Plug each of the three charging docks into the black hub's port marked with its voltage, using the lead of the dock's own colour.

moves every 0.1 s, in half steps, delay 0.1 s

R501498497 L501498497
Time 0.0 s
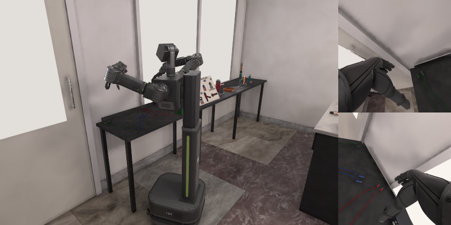C520 R470614755500600500405500533080t513490603i518589604m503590605r489590602l476588586e562556726 L387604670500600500595500467081t513510603i518411604m503410605r489410602l476412586e411562585

Rm500499500
Ri498500500m500484499r500491501l500498501
Ri496500500m500463488r500464495l502480506
Ri496500500m501453468r502446473l505455497
Ri497500500m502464463r502456456l506448473
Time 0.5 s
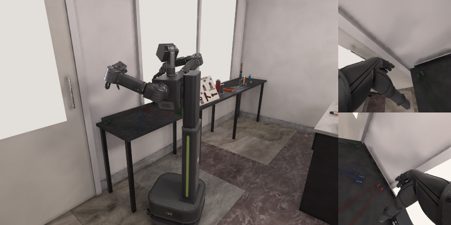C520 R470614755500600500405500533069t513490603i514589604m504553593r489554597l478566591e562556726 L387604670500600500595500467081t513510603i518411604m503410605r489410602l476412586e411562586

Rm502483472l504466460
Rm501496488
Rm500499494l500500488
Rm500500496r500500498l501500498
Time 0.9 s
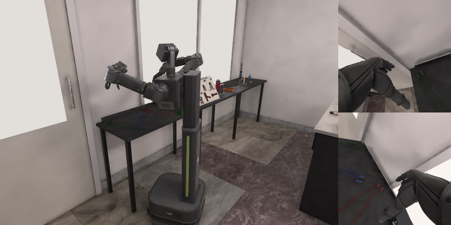C520 R470614755500600500405500533061t513489603i513589604m505537565r491533559l482532553e562556726 L387604670500600500594500467081t513510603i518411604m503410605r489410602l476412586e411562586

R504498500500504500500r500500498l501500498 L503496492
R510496502500510500500 L502492486502500499500e502490486
R519498509500520500500r500500498 L504488465508502499500e506478460
R531506515499532498500r500501498l500501499 L504488439512502497500e512466427
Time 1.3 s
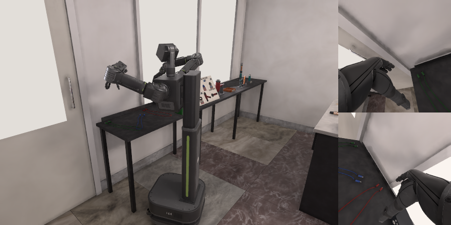C520 R471614756500600499407500537061t513489603i513589604m505537562r491533557l483532551e562554724 L387603668500600501594500467081t513510603i518411604m503410605r489410602l476412586e411561583

R538516521497540499500t500506501i500495501 L506492410517502495500e519462393
R541524523497544499500t500509500i500490498e498476481 L507498388519502494500e523474368
R543530527497546499500t500511496i500488494e505498491 L510502373520500496500e525496353
R543534529497548499500t500513489i500487487e511510500 L512502368516498497500e529518352
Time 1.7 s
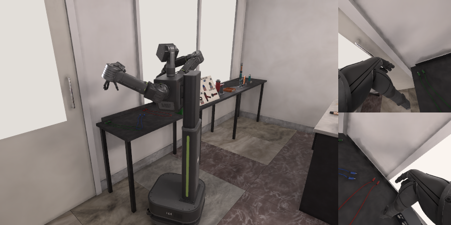C520 R478618760500600497419502558046t513498603i513578603m505537562r491534556l482533550e563550721 L388602652502599512594502466081t513510603i518411604m503410605r489410602l476412586e414556563

R545536528497550499500t500512487i500489489e506504499 L513502365514496498500e536530353
R545538528498550501500t500511490i500490493 L515498365512494501500
R547538527498548501500t501511495i501490498 L514498363512494501500
R550536528499548503500t501510498i501495499 L514496363512494501500
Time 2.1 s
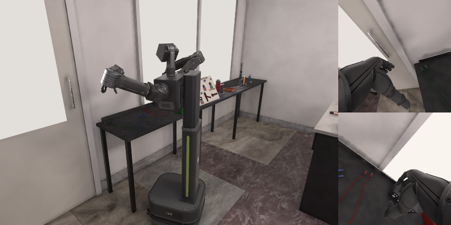C520 R485624765499600495438503579025t513513591i513564592m505537562r491534556l482533550e563551720 L390602630501598520595505469081t513510603i518411604m503410605r489410602l476412586e421562538

R551536528499548503500t501504500i501495500 L514496363512494501500
R554536529500548504500t500501500i500495500 L514496363512494501500
R554536529499548507500i500496500 L515496365510494502500
R555536530501548506500t500501500 L515496365510494502500
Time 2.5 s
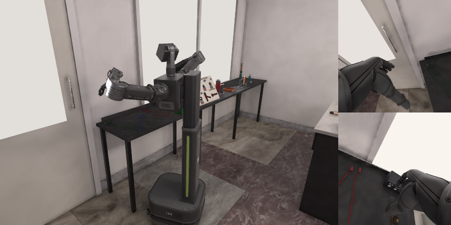C520 R493630770495600495462503593017t514518591i514558592m505537562r491534556l482533550e565552720 L392602608499596528596509472081t513510603i518411604m503410605r489410602l476412586e435575517

R557538530501548508500t500504500 L516496364508494503500
R557536530503548507500t500502499i500497499r500500499 L516498364507494501500
R559536529504548509500t500507498i501492497m500500498r500500498l500500498 L517498366505494502500
R560536526504548509500t500501500i500499500m499500500r500500499l500499500 L519500369504494505500
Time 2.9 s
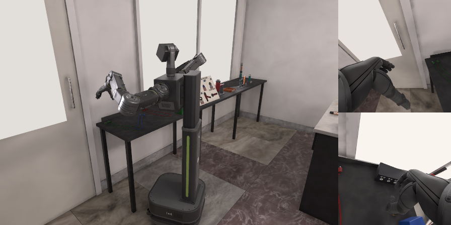C520 R503637776489599498489501599012t514521590i515555590m505537562r491534555l482533550e567556720 L395601586497594533596512476081t513510603i518411604m503410605r489410602l476412586e453591505

R554532524503542507500i499503501m500500501 L515500386504494505500
R544526520504534505500r500500501l500500501 L512500409
R529518516503522503500 L506500440
R515510509503512501500
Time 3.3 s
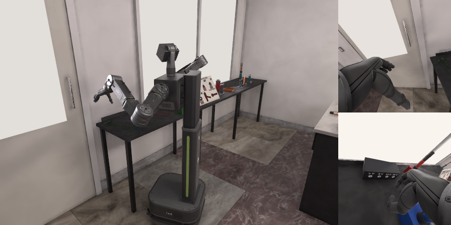C520 R510641779485599502510499599013t514521590i514557591m505537563r492534555l482533550e570560720 L397601570494593535597514479081t513510603i518411604m503410605r489410602l476412586e466601501

L501500487
hold
hold
hold
B500501500
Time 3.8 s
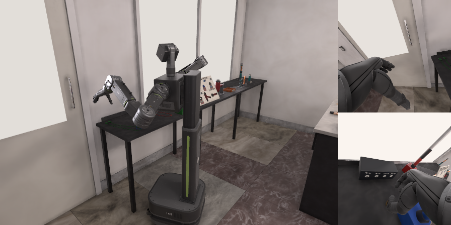C520 R511642780485599503512499599013t514521590i514558591m505537563r492534555l482533550e570560721 L397601569494594534597514479081t513510603i518411604m503410605r489410602l476412586e467602501

B500508503
B501521508
B502534513
B502545517
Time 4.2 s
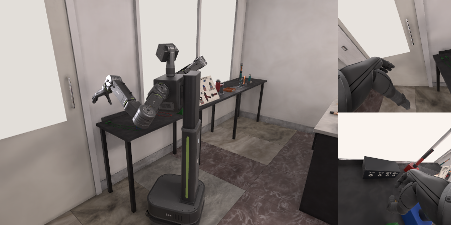C520 R505643773484599502510499600013t514521590i514558591m505537563r492534556l482533550e565560714 L396601560493594534597514481081t513510603i518411604m503410605r489410602l476412586e467602493

B502553520
B502558522
B502559522
B502556521
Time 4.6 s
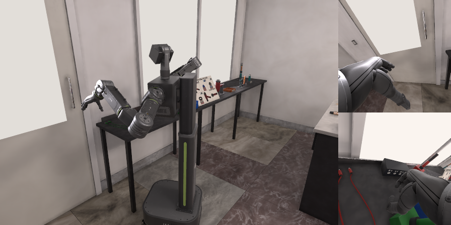C520 R486642748484599502503499600013t514521590i514558591m505537563r492534556l482533550e550560694 L390601527491594534598514487081t513510603i518411604m503410605r489410602l476412586e467602467

B502551519
B502542516
B502530512
B501517507
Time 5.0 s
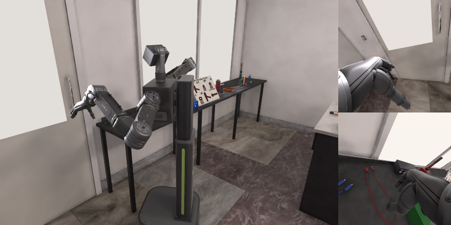C520 R472641728484599502498498600013t514521590i514558591m505537563r492534556l482533550e539560678 L388602503489594534599514492081t513510603i518411604m503410605r489410602l476412586e467602447

B502508503
B507510505
B514521511
B521533517
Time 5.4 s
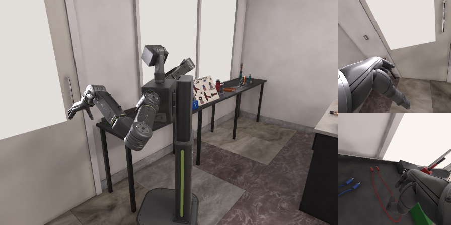C520 R467643725484599500496499600013t514521590i514558591m505537563r492534556l482533550e533560674 L387600499488594532599515494081t513510603i518411604m503410605r489410602l476412586e466602441

B527543522
B530548525
B531550525
B530548524
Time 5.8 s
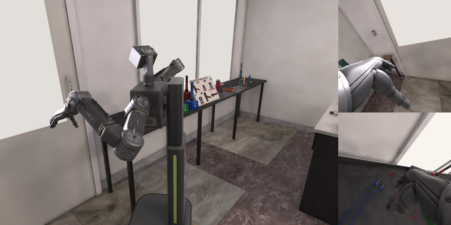C520 R438642702484599500489498599013t514521590i514558591m505537563r492534556l482533550e509560658 L375602470486594532599514502081t513510603i518411604m503410605r489410602l476412586e459602421

B527543522
B522534519
B515524513
B507512506
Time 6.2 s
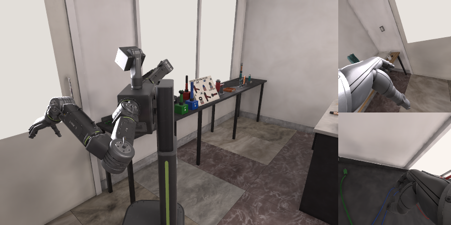C520 R418641684485599499484498599013t514521590i514558591m505537563r492534556l482533550e492560645 L368602449485594532599514507081t513510603i518411604m503410605r489410602l476412586e455602406

hold
hold
hold
L497502497
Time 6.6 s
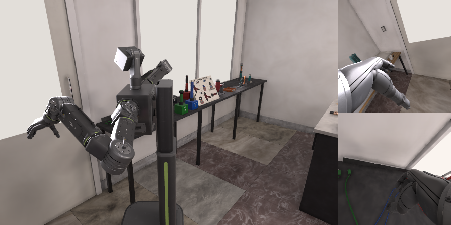C520 R418642685484599499483499599013t514521590i514558591m505537563r492534556l482533550e491560645 L369601450484594531599514507081t513510603i518411604m503410605r489410602l476412586e455602405

hold
hold
hold
hold
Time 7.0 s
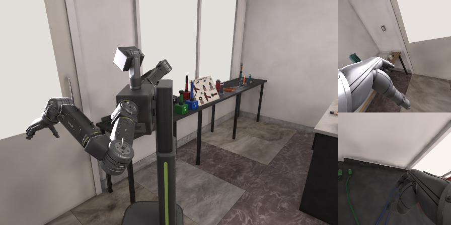C520 R418642684484599499483499599013t514521590i514558591m505537563r492534556l482533550e491560645 L368601450484594531599514507081t513510603i518411604m503410605r489410602l476412586e455602405

hold
hold
R507508510501506502500
R515518524502514504500
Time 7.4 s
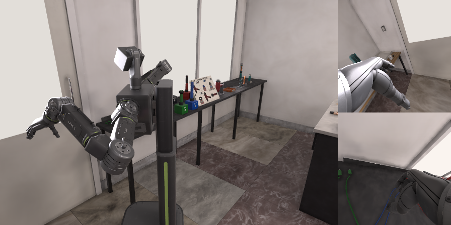C520 R418642685484599499484498599013t514521590i514558591m505537563r492534556l482533550e491560645 L368601450484594531599514507081t513510603i518411604m503410605r489410602l476412586e455602405

R527534541502526505500
R538546556503536507500
R543552562504542509500
R544554566505544511500
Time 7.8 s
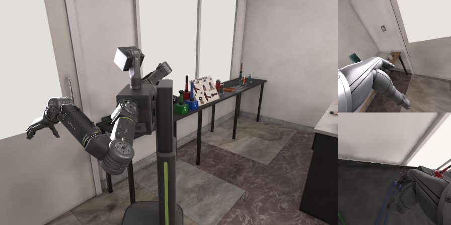C520 R423649693480598503502497600013t514521590i514558591m505537563r492534556l482533550e491565647 L368601450484594531599514507081t513510603i518411604m503410605r489410602l476412586e455602405

R543552564505544511500
R543550562505546511500
R542548560505546511500
R540544557505546511500
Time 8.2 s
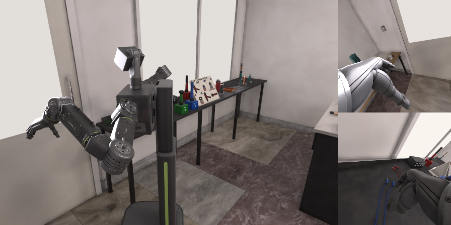C520 R430658704476596511528496596013t514521590i514558591m505537563r492534556l482533550e489572651 L368601450484594531599514507081t513510603i518411604m503410605r489410602l476412586e455602405

R539540555505546511500
R538538551505544511500
R535534546505544511500
R534530542505544511500
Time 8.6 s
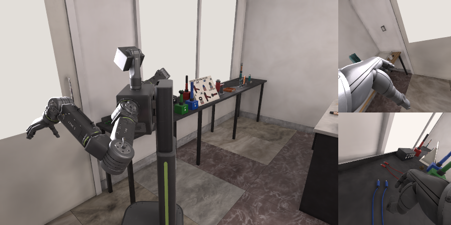C520 R436664713473594520552497586013t514521590i514558591m505537563r492534556l482533550e487578654 L368601450484594531599514507081t513510603i518411604m503410605r489410602l476412586e455602405

R533528540506546513500
R531530541507544512500
R529534540507542510500
R524540540507538510500
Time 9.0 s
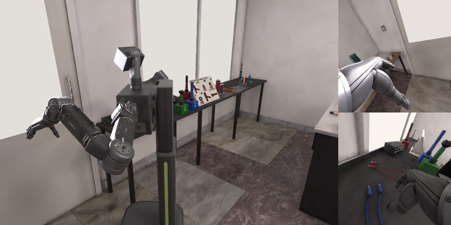C520 R441670721473592530572499570013t514521590i514558592m505537563r492534556l482533550e483582656 L368601450484594531599514507081t513510603i518411604m503410605r489410602l476412586e455602405

R518536531505528507500
R512528523504518505500
R507516510
hold
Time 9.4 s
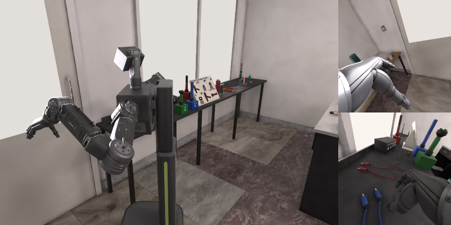C520 R444675725474590535580500560013t514521590i514558591m505537563r492534556l482533550e478586658 L368601450484594531599514507081t513510603i518411604m503410605r489410602l476412586e455602405

hold
hold
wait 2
R496506506500504500500
R493514514500508500500
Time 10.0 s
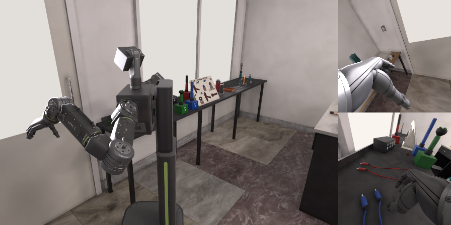C520 R444675726474590536581500559013t514521590i514558592m505537563r492534556l482533550e477586659 L368601450484594531599514507081t513510603i518411604m503410605r489410602l476412586e455602405

R483526525500516500500
R478536534499522498500
R476542535499522498500
R479542531500518500500
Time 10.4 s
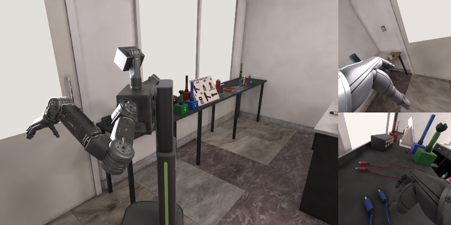C520 R441681731478590537586500550013t514521590i514558592m505537563r492534556l482533550e467591662 L368601450484594531599514507081t513510603i518411604m503410605r489410602l476412586e455602405

R486536522500512500500
R492530512
R497522503
R500516500
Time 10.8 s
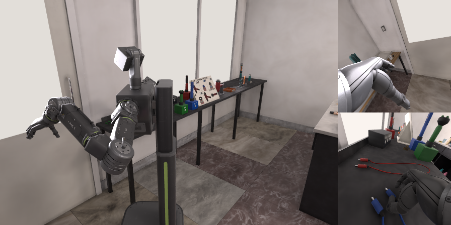C520 R439687734480590538589500546013t514521590i514558592m505537563r492534556l482533550e458595663 L368601450484594531599514507081t513510603i518411604m503410605r489410602l476412586e455602405

hold
hold
hold
hold
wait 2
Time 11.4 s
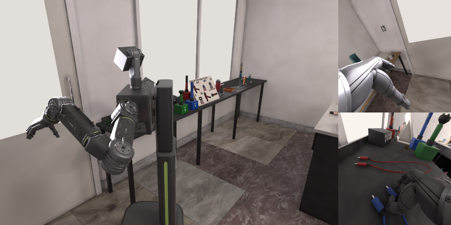C520 R439688734480590538589500546013t514521590i514558592m505537563r492534556l482533550e457596663 L368601450484594531599514507081t513510603i518411604m503410605r489410602l476412586e455602405

hold
R503498497
hold
R502498499
hold
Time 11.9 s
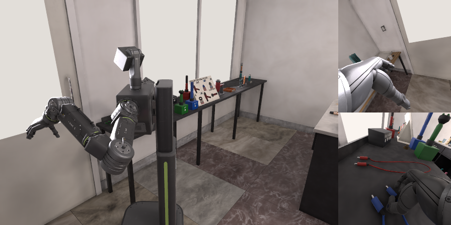C520 R439688733480590538589500546013t514521590i514558592m505537563r492534556l482533550e457596663 L368601450484594531599514507081t513510603i518411604m503410605r489410602l476412586e455602405

hold
hold
R501502497
R501504497
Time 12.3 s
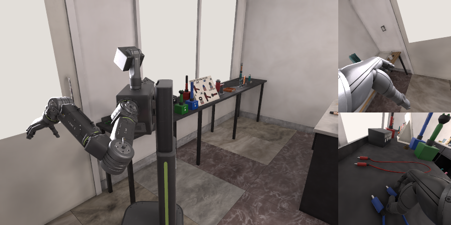C520 R439688733480590538589500546013t514521590i514558592m505537563r492534556l482533550e457596663 L368601450484594531599514507081t513510603i518411604m503410605r489410602l476412586e455602405

hold
hold
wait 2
R502502499
R502504499
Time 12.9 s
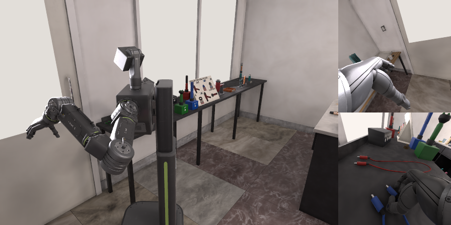C520 R439689733480590538589500546013t514521590i514558592m505537563r492534556l482533550e456596663 L368601450484594531599514507081t513510603i518411604m503410605r489410602l476412586e455602405

hold
R500502500
hold
hold
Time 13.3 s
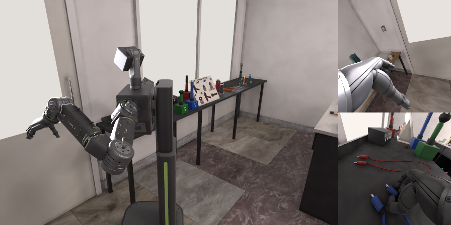C520 R439689733480590538589500546013t514521590i514557591m505537563r492534556l482533550e456596663 L368601450484594531599514507081t513510603i518411604m503410605r489410602l476412586e455602405

Ri500499500
hold
Rt500502500
Rt501508497i501492497m500500498r500500499l500500499
Rt502516494i503486493m500500497r500500497l501500498
Rt503520490i504482489
Rt501513494i502489494m500500497l501500498
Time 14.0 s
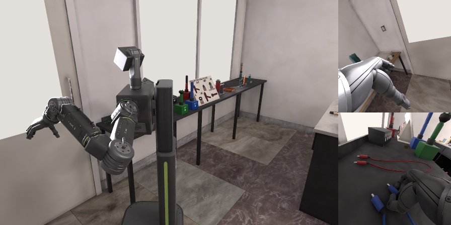C520 R439690733480590538589500546002t515529588i516550589m505537560r492534554l482533549e455596663 L368601450484594531599514507081t513510603i518411604m503410605r489410602l476412586e455602405

Rt501508497i501492497m500500497r500500498l501500498
Rt501503500i501497500r500500498
Rt501503499i501496499m500500497r500500498l500500498
Rt501506499i501493498r500500498l500500498
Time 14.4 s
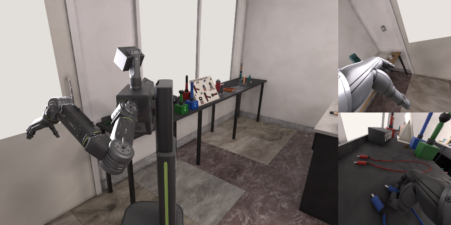C520 R439689733480590538589500546001t515530589i516551590m505537557r492534552l483533547e455596663 L368601450484594531599514507081t513510603i518411604m503410605r489410602l476412586e455602405

Rt501507498i501492497m500500497r500500498
Rr500500498l500500498
Rt501509496i502490495m500500498r500501498l500501498
Rt501511495i502488494m500501498
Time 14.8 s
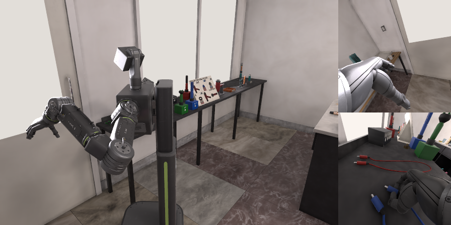C520 R439689733480590538589500546001t515530589i515550590m505537554r492533549l482533544e456596663 L368601450484594531599514507081t513510603i518411604m503410605r489410602l476412586e455602405

Rt502513493i503487492
Rt502511495i502489494r500501499l500501499
Rt502513493i503487492
Rt502515492i503485491
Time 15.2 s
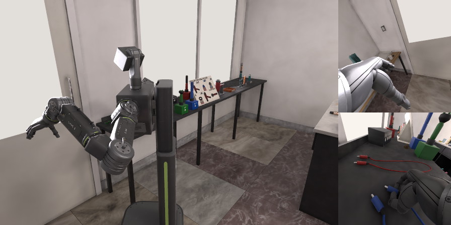C520 R439689733480590538589500546001t515530589i516550591m505538553r492535548l482534543e456596663 L368601450484594531599514507081t513510603i518411604m503410605r489410602l476412586e455602405

Rt503517490i503484489r499501499
Ri504483489
R502496499
R502490499501500502500t503517490
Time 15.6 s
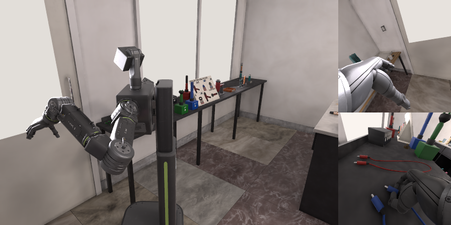C520 R439689733480590538589500546001t515530589i515550591m505538552r491536547l482535542e456596663 L368601450484594531599514507081t513510603i518411604m503410605r489410602l476412586e455602405

R502478499502494505500t502515491i503485490
R503468501502488510500t502511495i502489494r500501499l500501500
R505466502502480514500t501507497i501493496
R504470505501472522500
